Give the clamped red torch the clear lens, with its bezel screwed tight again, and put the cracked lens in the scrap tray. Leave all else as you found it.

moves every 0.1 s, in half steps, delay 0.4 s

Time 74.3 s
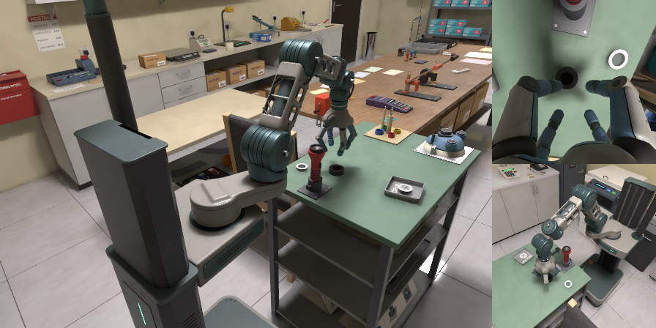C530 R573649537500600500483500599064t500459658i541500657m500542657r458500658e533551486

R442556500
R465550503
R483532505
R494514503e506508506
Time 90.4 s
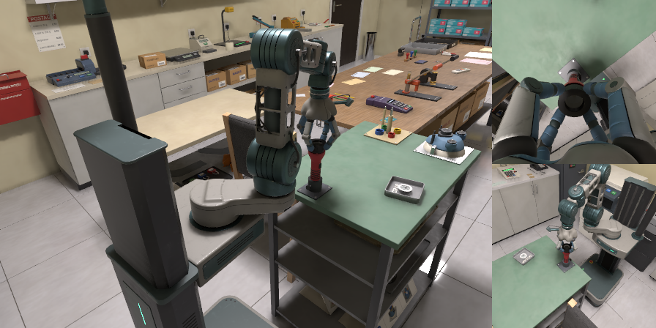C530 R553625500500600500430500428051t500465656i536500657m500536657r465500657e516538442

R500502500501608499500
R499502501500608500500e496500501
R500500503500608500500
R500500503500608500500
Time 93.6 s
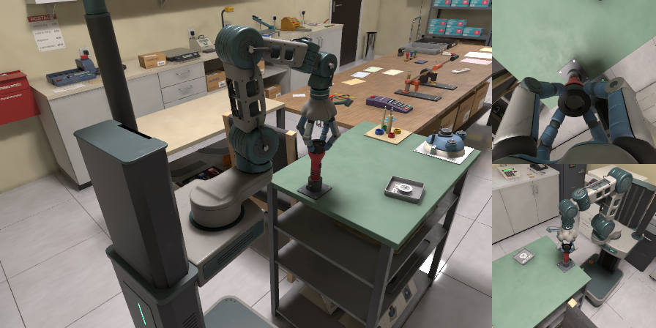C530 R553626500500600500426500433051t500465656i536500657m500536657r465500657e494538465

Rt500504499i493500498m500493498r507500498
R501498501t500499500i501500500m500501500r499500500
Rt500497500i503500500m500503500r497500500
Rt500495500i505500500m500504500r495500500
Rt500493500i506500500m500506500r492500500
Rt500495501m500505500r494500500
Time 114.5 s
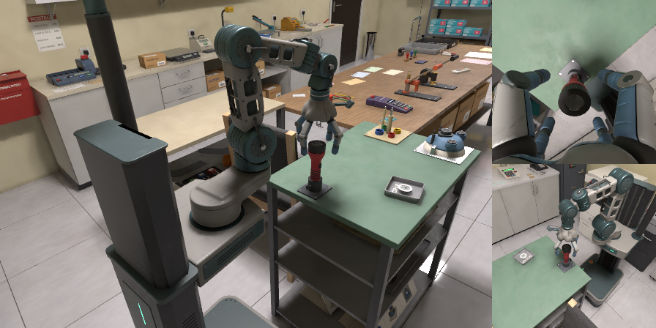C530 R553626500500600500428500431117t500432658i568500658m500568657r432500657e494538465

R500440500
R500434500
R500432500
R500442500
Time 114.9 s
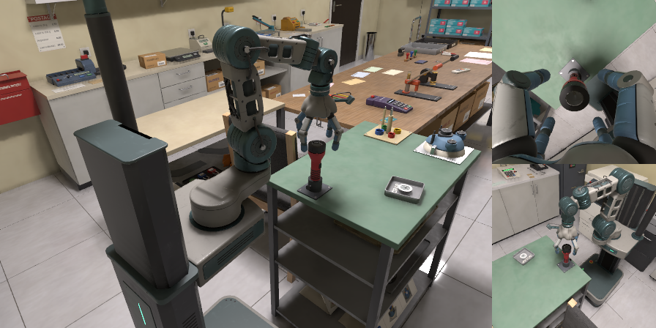C530 R553620500500600500428500431117t500432658i568500658m500568657r432500657e492538464

R500456500
R500476500
R500492500
hold
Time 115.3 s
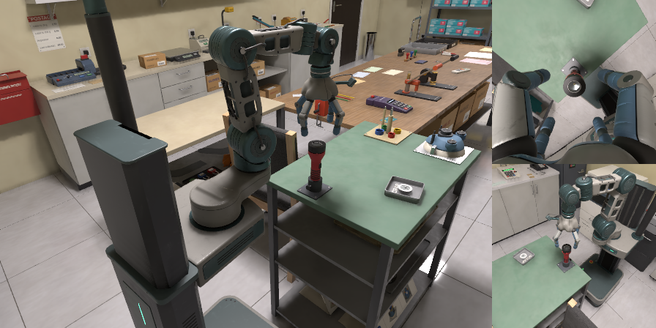C530 R553606500500600501428501431117t500432658i568500658m500568657r432500657e490539464

hold
hold
hold
hold
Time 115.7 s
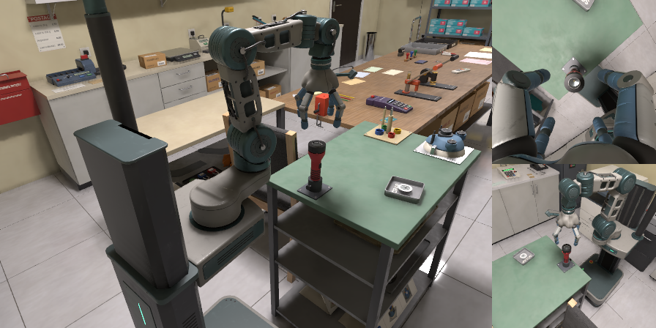C530 R553603500500600500428500430117t500432658i568500658m500568657r432500657e490538464

hold
hold
hold
hold
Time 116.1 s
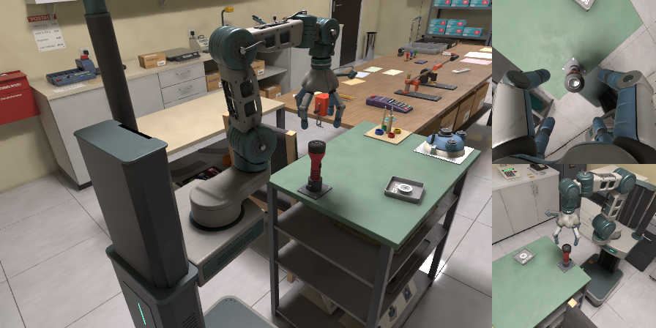C530 R553603500500600500428500431117t500432658i568500658m500568657r432500657e491538464

hold
hold
hold
hold
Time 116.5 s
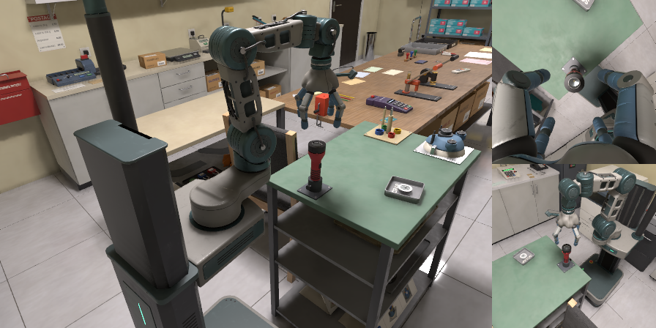C530 R553603500500600500428500431117t500432658i568500658m500568657r432500657e491538464

done
